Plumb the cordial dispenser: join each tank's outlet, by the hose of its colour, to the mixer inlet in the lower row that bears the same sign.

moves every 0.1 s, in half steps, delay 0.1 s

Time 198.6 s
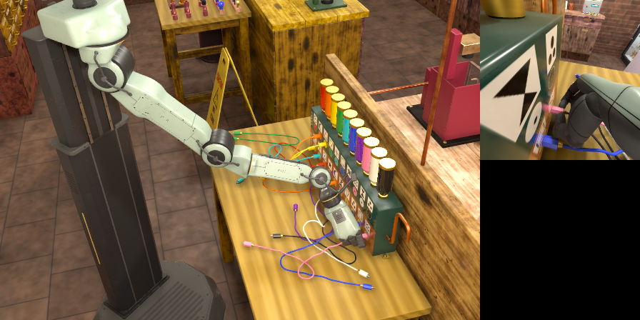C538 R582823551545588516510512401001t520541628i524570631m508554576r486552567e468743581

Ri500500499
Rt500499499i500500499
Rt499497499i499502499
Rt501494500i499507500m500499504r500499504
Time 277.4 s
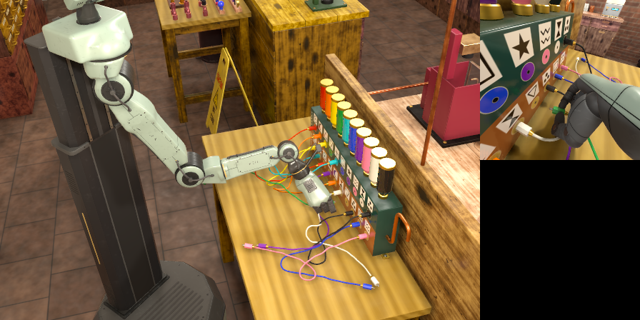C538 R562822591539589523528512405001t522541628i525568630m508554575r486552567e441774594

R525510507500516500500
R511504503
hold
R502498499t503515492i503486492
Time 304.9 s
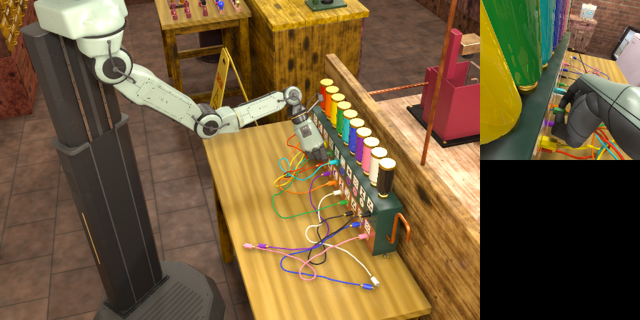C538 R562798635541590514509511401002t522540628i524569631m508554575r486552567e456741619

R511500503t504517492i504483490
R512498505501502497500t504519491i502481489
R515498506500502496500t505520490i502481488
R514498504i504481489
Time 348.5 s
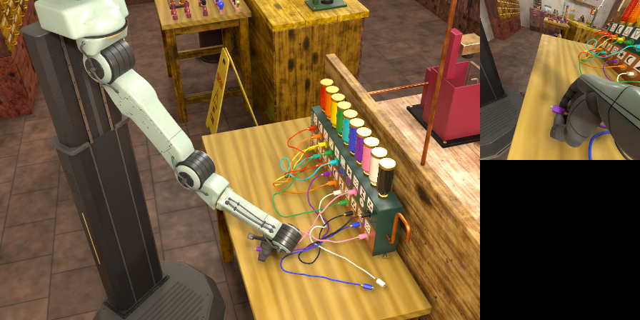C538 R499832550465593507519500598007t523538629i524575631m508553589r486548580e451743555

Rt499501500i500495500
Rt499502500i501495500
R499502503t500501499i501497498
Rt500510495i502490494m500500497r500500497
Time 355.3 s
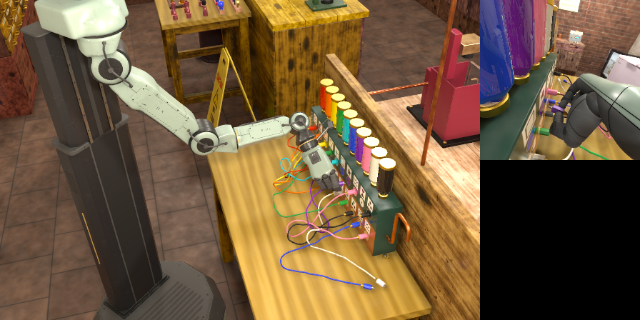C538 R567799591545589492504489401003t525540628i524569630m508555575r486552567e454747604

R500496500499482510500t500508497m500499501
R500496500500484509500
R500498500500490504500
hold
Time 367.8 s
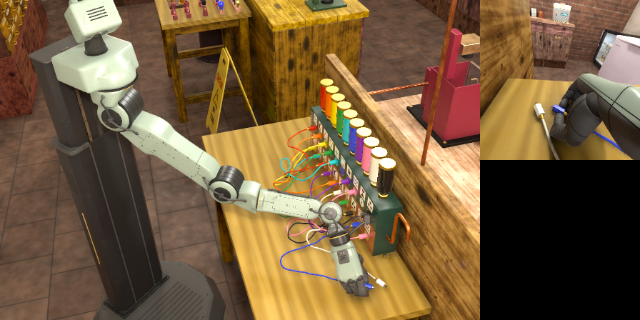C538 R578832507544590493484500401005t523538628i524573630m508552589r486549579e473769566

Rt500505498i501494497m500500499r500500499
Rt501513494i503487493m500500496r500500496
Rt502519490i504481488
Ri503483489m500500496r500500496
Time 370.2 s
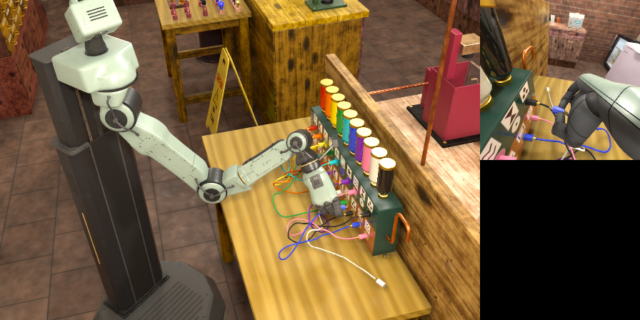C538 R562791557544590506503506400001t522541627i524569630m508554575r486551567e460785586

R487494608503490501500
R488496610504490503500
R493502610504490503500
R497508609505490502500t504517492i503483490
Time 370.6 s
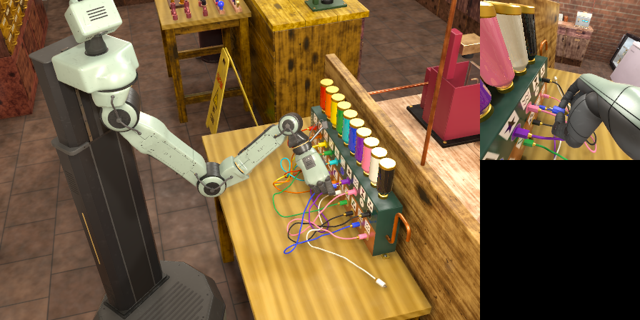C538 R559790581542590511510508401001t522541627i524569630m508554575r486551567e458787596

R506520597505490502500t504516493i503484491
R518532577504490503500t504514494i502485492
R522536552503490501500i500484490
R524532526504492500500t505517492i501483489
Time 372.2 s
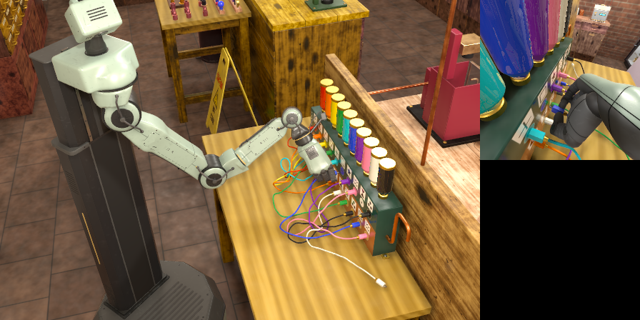C538 R564799606540590520521512403002t524540628i525569630m508554575r486552567e457786605

R509494504498510505500t502510496i502491495r500499500
R508500502t501509497i501492496
R507500501
R507500501
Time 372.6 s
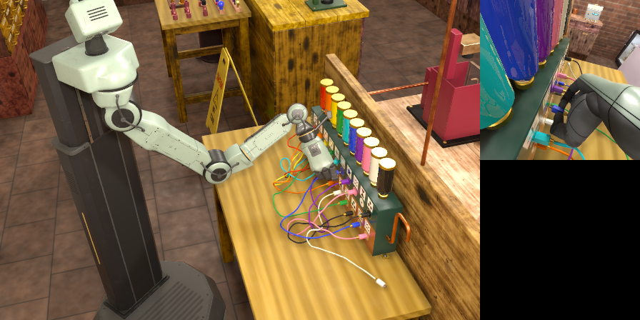C538 R566799607537591516514512402002t524540628i525569630m508554575r486552567e462782607

R509498500
R510498501
R506500503500502500500
R506500503501504497500t503511495i502489494
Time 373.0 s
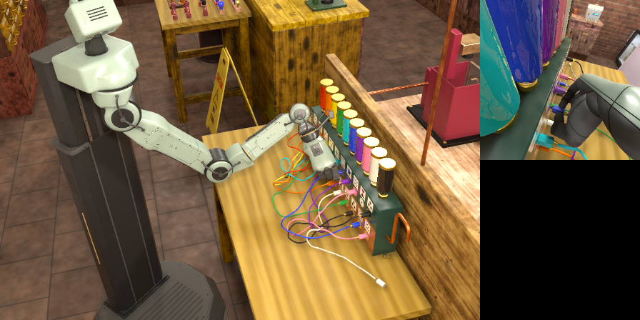C538 R568799607537591516513512402002t523540628i524569630m508554575r486552567e463780607

R508500502t503513494i502487493
R509502504501502497500t504515493i503485491
R510502506t504516492i504484490
R513500507t504518492i504482489
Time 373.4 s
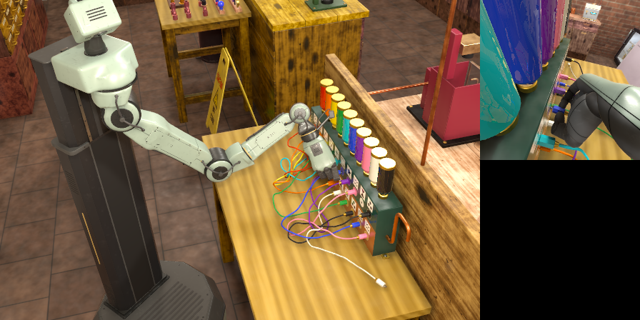C538 R568798607539591515511512401001t523541627i524570630m508554575r486552567e463780607

R516500507499502498500i504481488
R517500506t502518491
R518500508
R522500511501500497500
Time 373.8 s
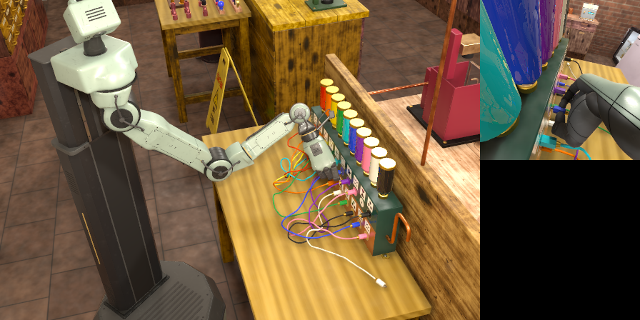C538 R568798607540590514509512401001t522542627i524570630m508554575r486552567e463780607

R523500512
R524500514
hold
hold
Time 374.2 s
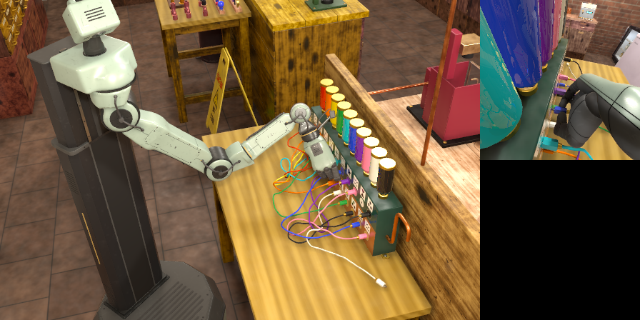C538 R569798607541590514508512401000t519543626i525571630m508554575r486552567e464779608

hold
R500502509
R480504505499496498500
R477508499499498487500
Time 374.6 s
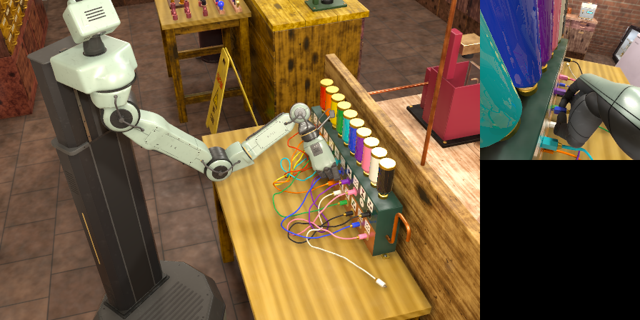C538 R568798607542589515509512401000t520543626i525570630m508554575r486552567e463780608

R483502494502500476500t504517492i503481490
R490498494503500480500t503513494i502484492
R496500497t503510496i502488494m500501499r500501499
Rt503507497i500490496
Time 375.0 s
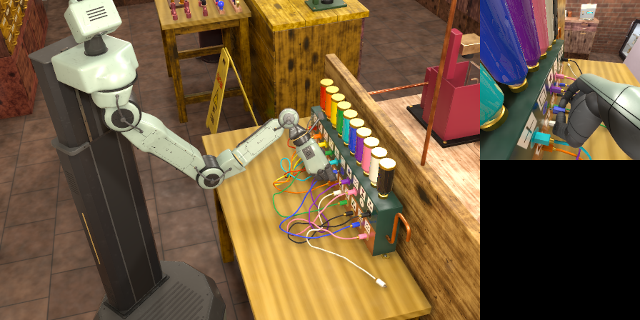C538 R565798607553583516511512401001t520542627i526569630m508554575r486552567e454788606

Rt503508496
Rm500500501r500500501
hold
hold
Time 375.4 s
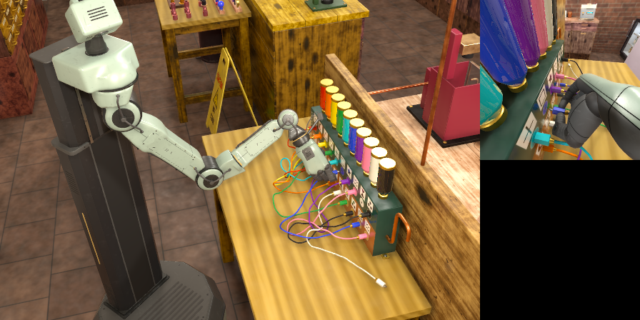C538 R565799607553583516511512401002t521541627i524569631m508555575r486552566e454788606

R499498498
hold
hold
hold
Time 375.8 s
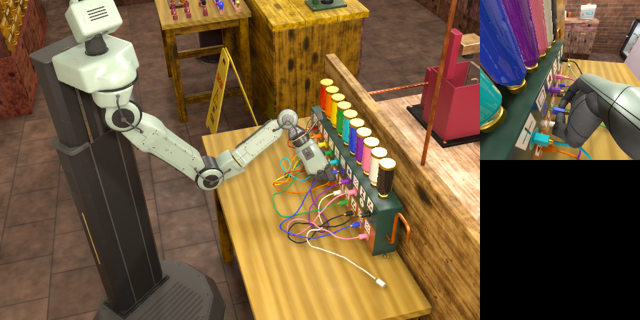C538 R565798607553583516511512401002t521541627i524569631m508555576r486552567e454788605

hold
R504500503499496510500
R508498502498494517500
R512496500498496513500t502510496i502489493m500499500
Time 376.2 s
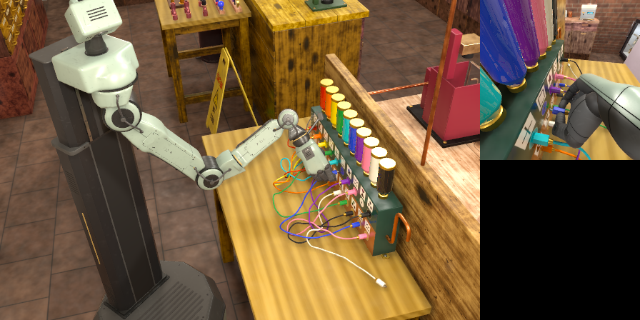C538 R565799607551585516512512401002t521541627i524569631m508555576r486552567e455787606

R508498498t502508497i502490494
R507498501
R507500501
R508500502
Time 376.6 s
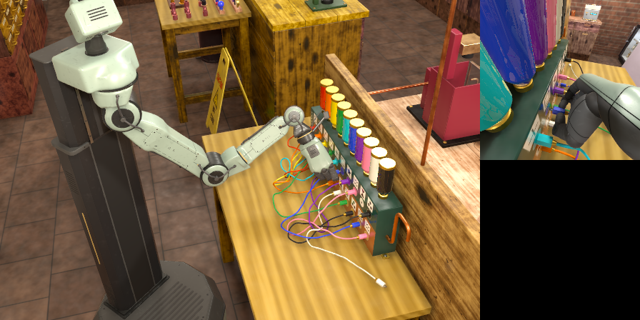C538 R567798607545588516513511402002t521541627i524569631m508554576r486552567e459784606

R508500502
R507498501500502500500
R507498501t503511496i503488493
R508500502500504500500t503513495i503486492
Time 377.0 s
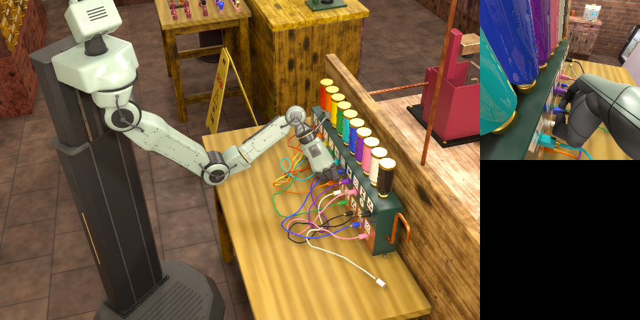C538 R568798607545588516512511401002t520541627i524569631m508554576r486552567e460783607

R509500504t504515494i503484491
R510500506t505517492i502482490
R510500506t505519491i503481489
R511500508501502502500t505520490i504480488
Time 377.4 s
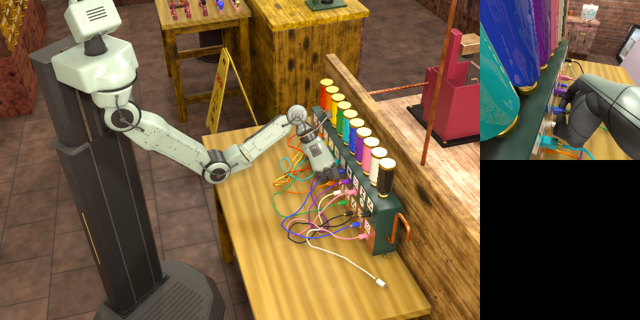C538 R569798607546588515510511401001t519541627i524569630m508554576r486552567e461782607

R514500508t506520490
R517500509500500500500
R517500509
R519500510500500500500
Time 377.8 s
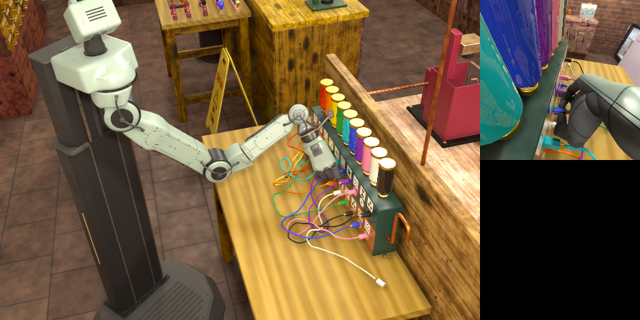C538 R570798607545588514509512401000t518542627i525569630m508554576r486552567e462781607

R522500511
hold
hold
R505500504
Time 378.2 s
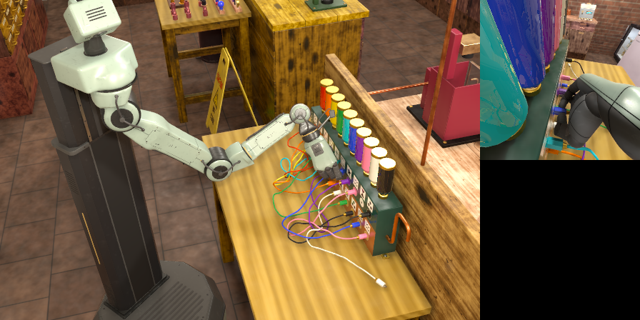C538 R571798608545588514508512401000t518542627i525569630m508554576r486552567e463780608

R498502501r500499500
R498502501t505514494i502486492m500499503r500498503
R499500503t504503499i500498498m500499507r500499506
R500500500t503495501i499507500m500499512r500496509
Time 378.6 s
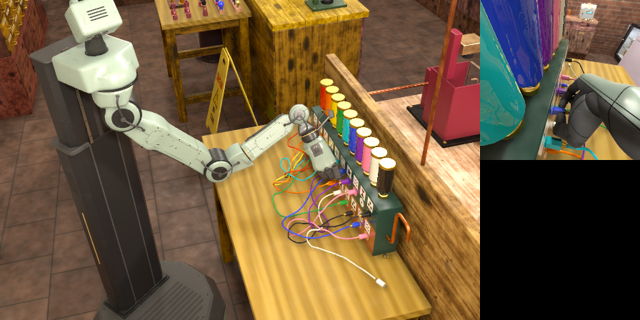C538 R570798608546588514508512401000t519542627i524569630m508553576r486551568e462781607

R500500500t503494501i499508500m500500511r500497508
Rt503494501i499508500m500498505r500499506
Rt501497501i500504501m500500503
Rt500498501
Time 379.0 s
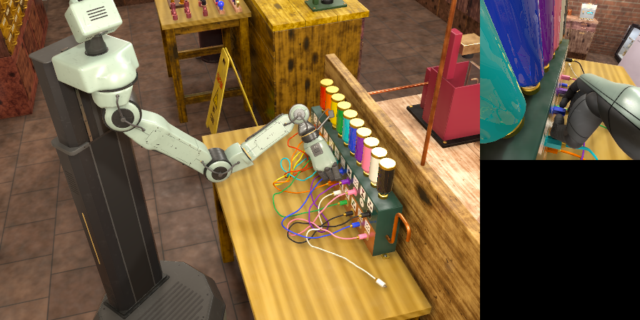C538 R570798608545588514509512401008t523537628i524576630m508552589r486548578e462781608

Ri499502501r500500501
hold
Rt499499500i499502501
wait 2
R494498497t499499500
R485494494t498497500i499504500
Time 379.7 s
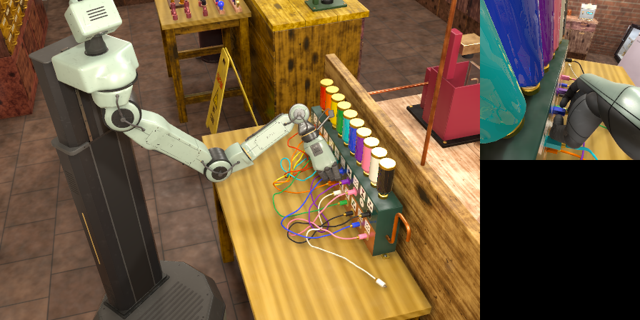C538 R570798608545588514509512401010t523535629i523577631m508552590r486549580e462781608

R478490489t499498500
R475486484t500499500i500501500
R475486480499492503500i500499500
R477486476498482508500
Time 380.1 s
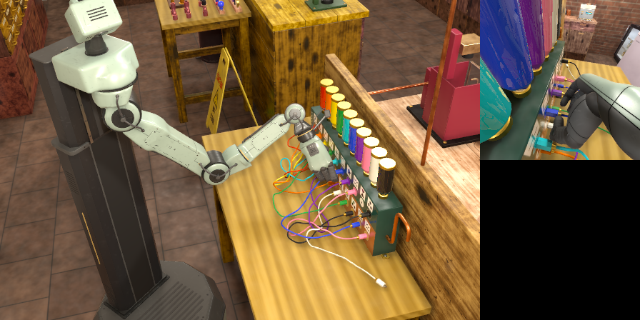C538 R566796605545588514509512401014t521533629i523581631m508552590r486549580e460783606

R481488470495474512500
R485488465494470515500
R487490461493468516500
R491492459492466514500
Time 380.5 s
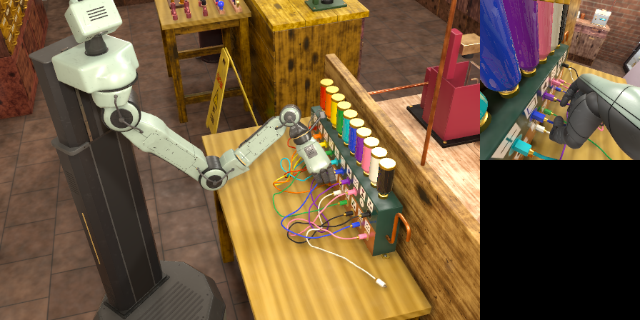C538 R561793599535592519526510404014t522533629i523580631m508552590r486549580e458785602

R494494460493466513500
R496494461494466510500
R497496458494468510500
R499498457494468510500
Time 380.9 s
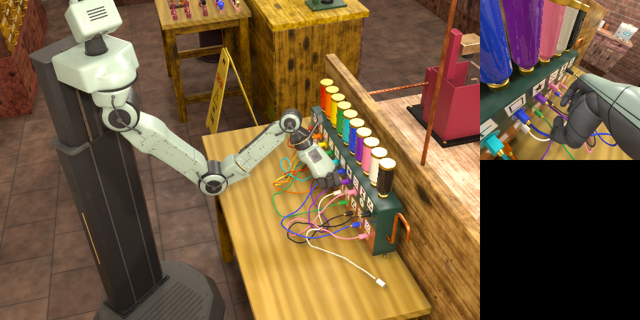C538 R559792590521596521549509413014t522533629i523580631m508552590r486549580e459786595

R502496458493468508500
R503498460492468507500
R504500461492468507500
R504500461492468507500
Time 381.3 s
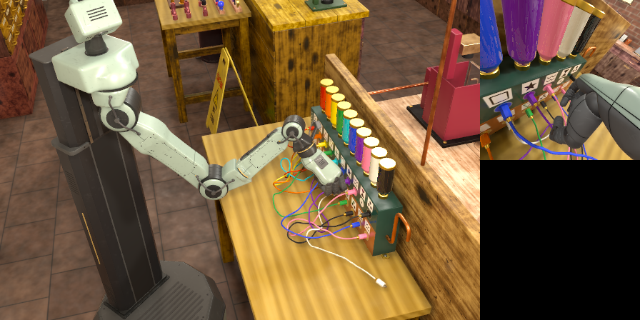C538 R559792581509598520568509428014t522533629i523580631m508552590r486549580e460785588

R505500460493468504500
R506502458493468504500
R507502459492470502500
R506502462494470501500
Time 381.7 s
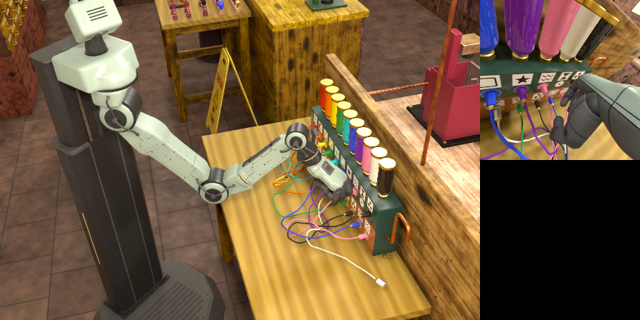C538 R559792572500599515584508447014t522533629i523580631m508552590r486549580e462783582

R506502462493470499500
R508504461493472499500
R509504463493472499500
R511504462492472498500
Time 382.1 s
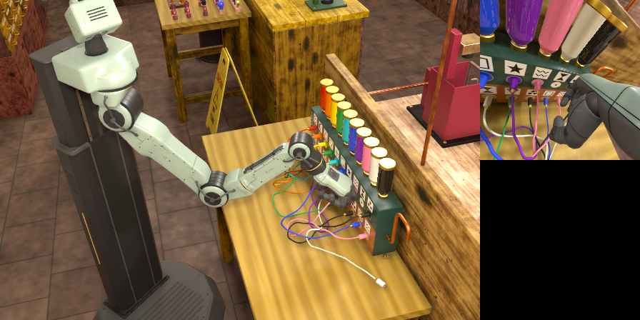C538 R561793563496600509594506467014t522533629i523580631m508552590r486549580e463782576

R511506462491472496500
R509506463491472496500
R511506462491474496500
R511506462490474494500
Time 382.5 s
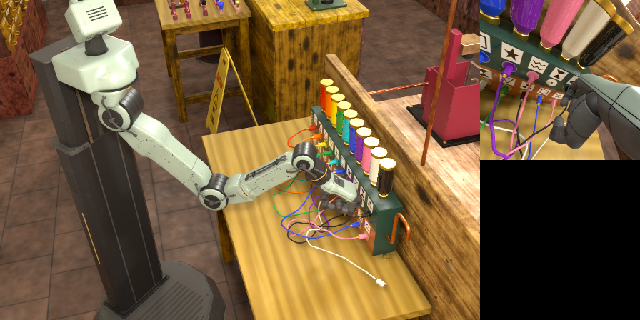C538 R563794554497600501599503488014t522533629i523580631m508552590r486549580e463780571

R512508464489474492500
R510508465489476492500
R511508466489476492500
R513508465489476492500
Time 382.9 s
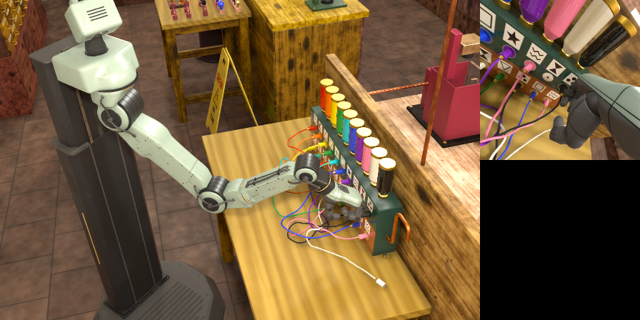C538 R566796546502600493600499508014t522533629i523580631m508552590r486549580e463779566

R513508463489478492500
R513508463488478491500
R513510465487478489500
R512512468487480489500
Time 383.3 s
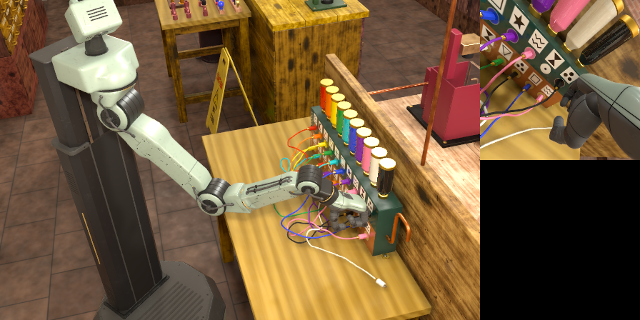C538 R570798537510598485596494527014t522533629i523580631m508552590r486549580e463778562

R514512467485482490500
R514514467485482490500
R514514467485482490500
R514514467484482488500
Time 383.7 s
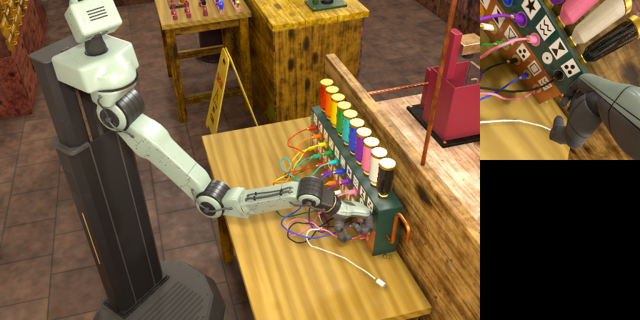C538 R573800530520595477590491542014t522533629i523580631m508552590r486549580e462777559

R516514471484484488500
R516516471484486488500
R517516470483486486500
R517518470481486487500
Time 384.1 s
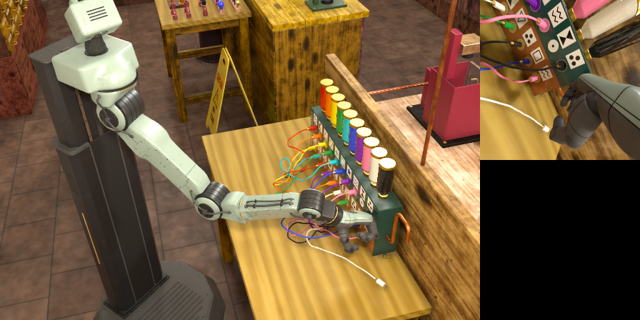C538 R577803522532590469584489554014t522533629i523580631m508552590r486549580e462777556

R517520472482488489500
R516520475481488487500
R516522475480490488500
R517526477480492488500
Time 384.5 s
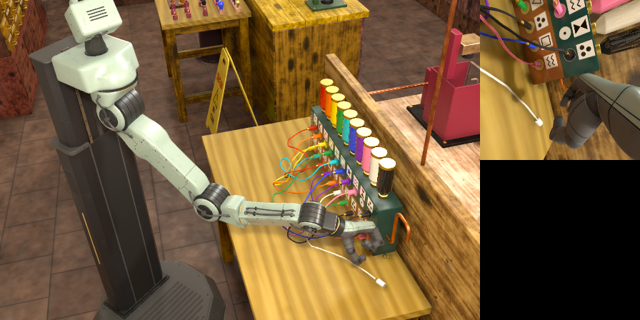C538 R582807516543581461577490564014t522533629i523580631m508552590r486549580e461777554

R519526480480492488500
R518528483478492489500
R520528487478492489500
R518532492479494491500
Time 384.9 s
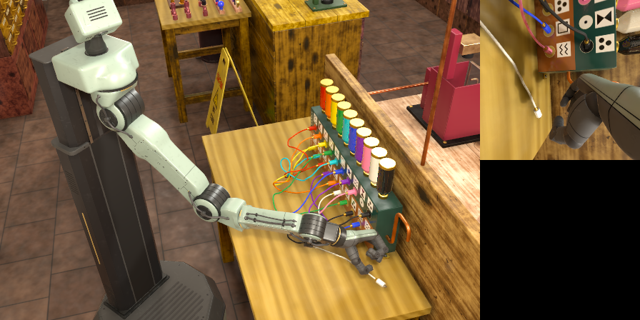C538 R586813511552570452572495570014t522533629i523580631m508552590r486549580e461777554

R517530493482496492500
R514526497487498493500
R509518500493498495500
R505512502
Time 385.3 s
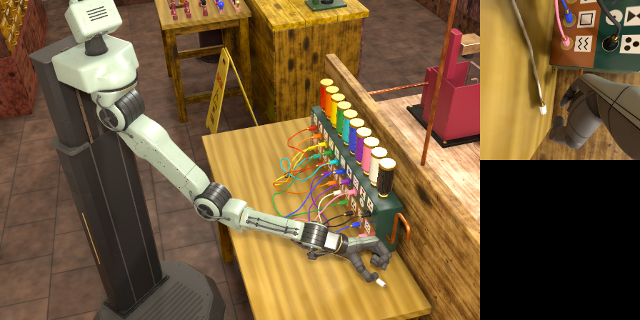C538 R590819509558560445569500572014t522533629i523580631m508552590r486549580e462776555

R503506501
hold
R500502500
hold
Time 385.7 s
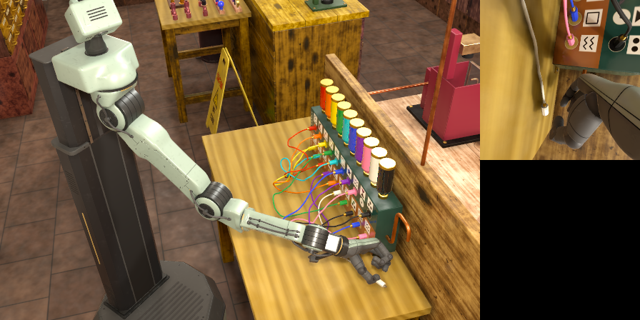C538 R591821509559559444569500573014t522533629i523580631m508552590r486549580e462776555

hold
hold
hold
R501500502
R501502502
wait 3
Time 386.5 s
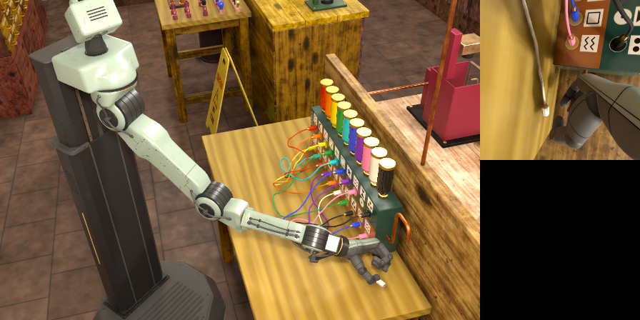C538 R592821509559559444569500573014t522533629i523580631m508552590r486549580e463775555

R499508498
R498518497
R500522496
R500524496
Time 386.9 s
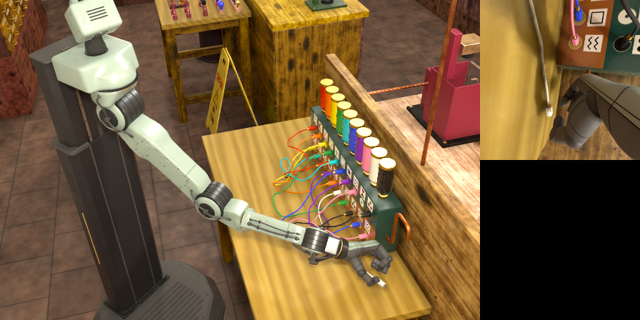C538 R591824509559559444569500573014t522533629i523580631m508552590r486549580e463775554

R499524498
R498522501t500501500i500498500
R500520500t501505500i501495500
R500516500i501495500
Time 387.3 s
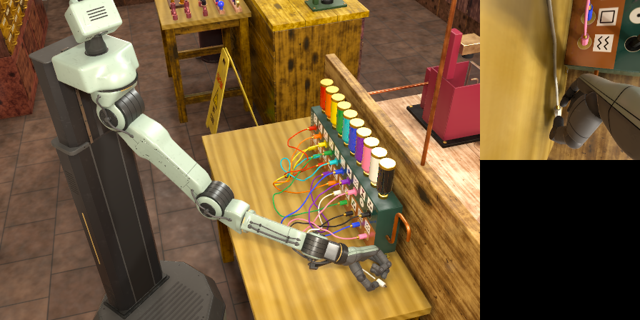C538 R591829508559559444569500573013t522534629i523579631m508552590r486549580e464774554

R500508500t500504500i501495500
Ri501495500
Ri501494500
Rt500501500i501494500
